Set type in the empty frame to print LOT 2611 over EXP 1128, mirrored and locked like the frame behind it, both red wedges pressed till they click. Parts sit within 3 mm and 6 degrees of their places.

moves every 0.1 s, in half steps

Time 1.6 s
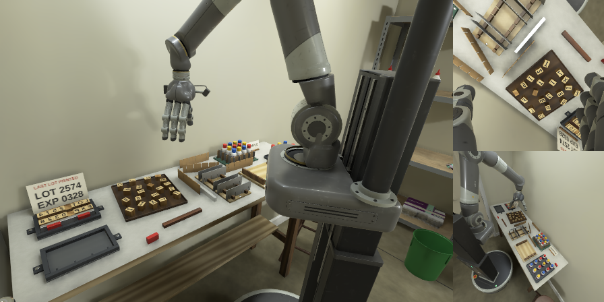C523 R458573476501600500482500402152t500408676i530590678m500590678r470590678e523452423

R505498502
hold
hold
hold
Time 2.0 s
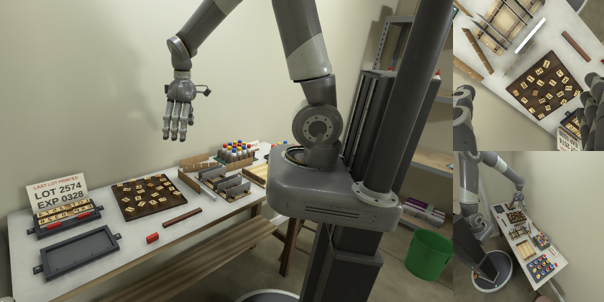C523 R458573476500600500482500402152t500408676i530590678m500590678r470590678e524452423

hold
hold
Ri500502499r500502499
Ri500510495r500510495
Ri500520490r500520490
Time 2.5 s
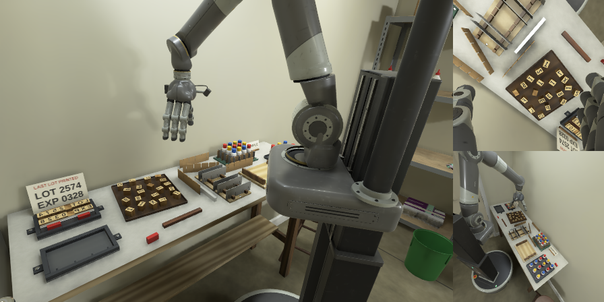C523 R458573476500600500482500402152t500408676i530593677m500590678r470593677e523452423

Ri500523487r500523487
Ri500524484r500524484
hold
Ri500509492r500509492
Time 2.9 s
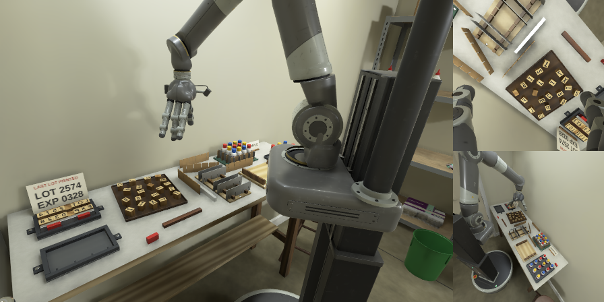C523 R458573476500600500482500402152t500407676i530622660m500590678r470622660e523452422

Ri500503497r500503497
Ri500502498r500502498
R502498499498498501500t500508500i500503497m500493500r500503497
R506496499496496500500t500512500m500488500
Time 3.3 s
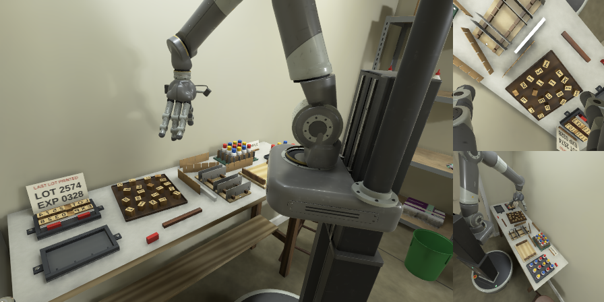C523 R458573476500600500482500402152t500408676i530622660m500590678r470622660e524452423

R511496499491492500500t500511500m500489500
R514496498484486499500t500509499m500490499
R518504496481484498500t500507499m500489499
R518522496481486498500t500507500m500496500
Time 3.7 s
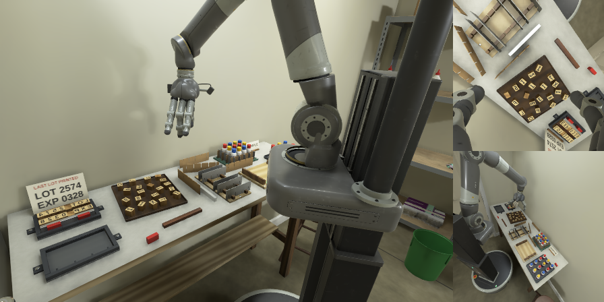C523 R461572475501599489492489401126t500423676i530621661m500572678r470621661e523453425

R514546498486488498500t500507500m500496500
R506570499493492499500t500499501m500493501
R502586499496496500500t500509502i500501499m500474500r500501499
R504592498t500502499i500504496m500500499r500504496
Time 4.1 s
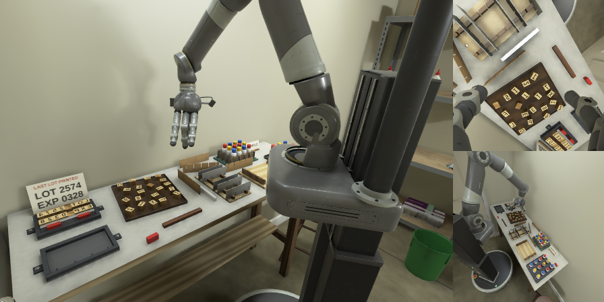C523 R463584474503598482498482402116t500426677i530621661m500566679r470621661e515457431

R504594500498500501500t500502499m500503500
R503596501498498501500t500500499i500505496m500513500
R503594501t500500499m500506500
R502588499498498501500i500505496e471538551
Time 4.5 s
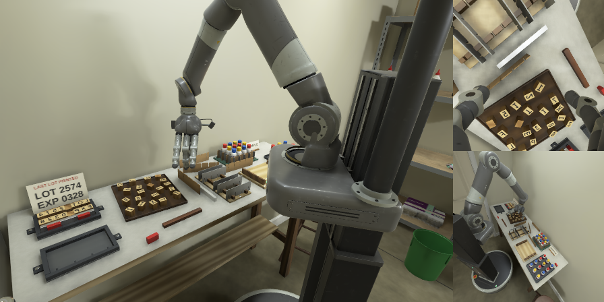C523 R464605474504598480499480402113t500429676i530622660m500566679r470620661e505466439

R502574499i500502498e485534556
R503552501e490526540
R502530499i500501499e496516524
R501512497i500503497
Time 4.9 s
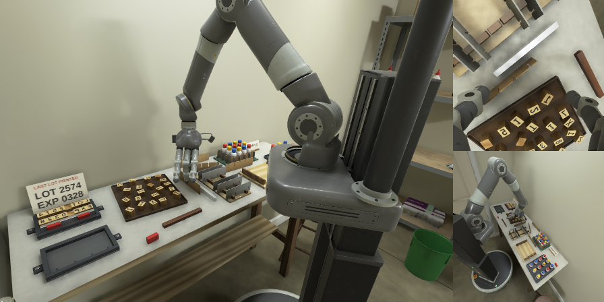C523 R464620474504598479500479402114t500430676i530622659m500568678r470620661e502472448

R500502500500500500500i500503497
hold
hold
R502514499
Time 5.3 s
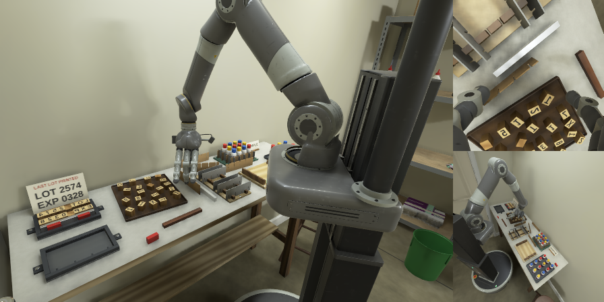C523 R464621474504598479500479402114t500430676i530622659m500568678r470620661e502472449

R502530499
R500536500e492520524
R502536499e499520529
R503532501
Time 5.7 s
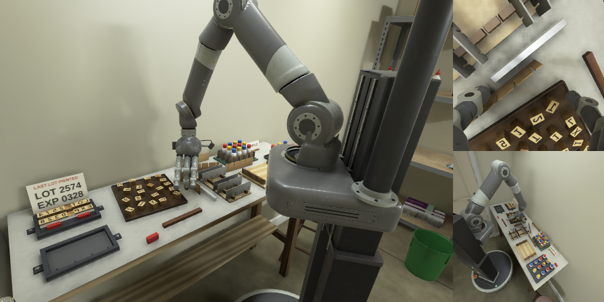C523 R464628474504598479500479402114t500430676i530622659m500568678r470620661e500476453

R504528498
R504516494
R510506489
R516500481
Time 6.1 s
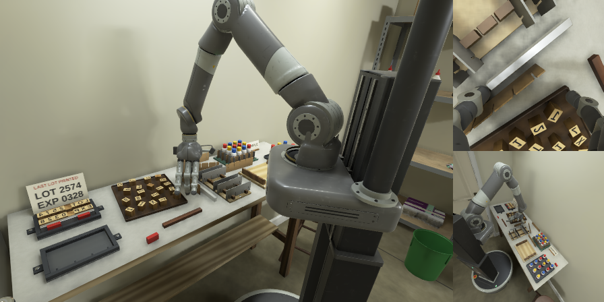C523 R466632473504598479500479402114t500430676i530622659m500568678r470620661e499478455

R521498474
R523498474
R523500474
R523500474
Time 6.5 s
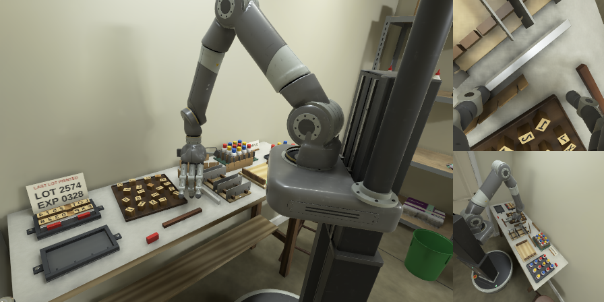C523 R470632467503598479500479402115t500430676i530622659m500568678r470620661e501475453

R523500474
R523500474
R523500474
R517500481
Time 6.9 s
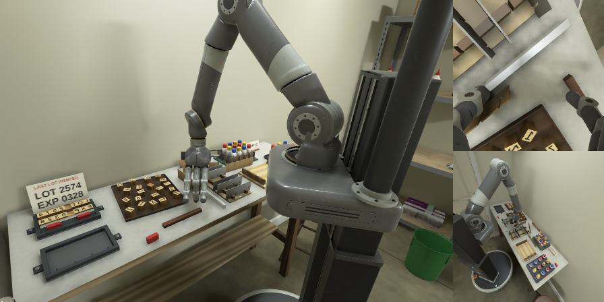C523 R475632461503598479500479402115t500430676i530622659m500568678r470620661e503473452

R511500486
R508498489
R507498492
R503498496
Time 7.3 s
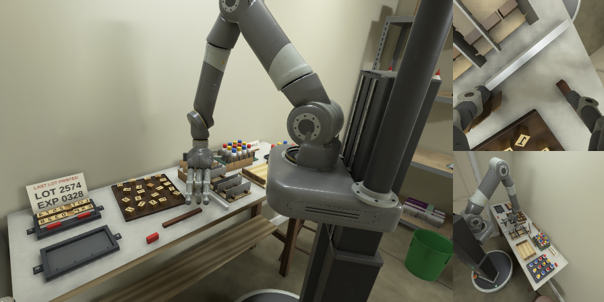C523 R478632459504598479500479402115t500430676i530622659m500568678r470620661e504472451

R497492504
R495476504
R498458501
R502448499
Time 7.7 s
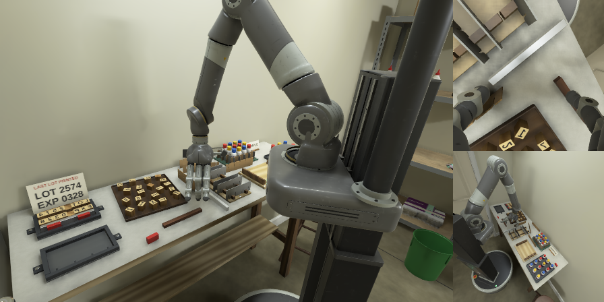C523 R477626459503598479500479402115t500430676i530622659m500568678r470620661e507469449

R502452499
R500472500
hold
hold
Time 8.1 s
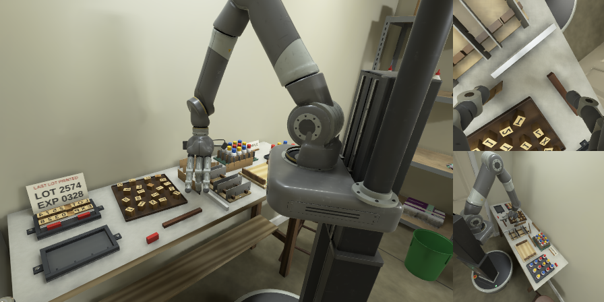C523 R477620459503598479500479402115t500430676i530622659m500568678r470620661e511464445

hold
R497494490503492501500t500505500i500503498m500497499
R492488473504480503500t500512500m500489499
R479484443508460503500t500512500m500488500e494484450
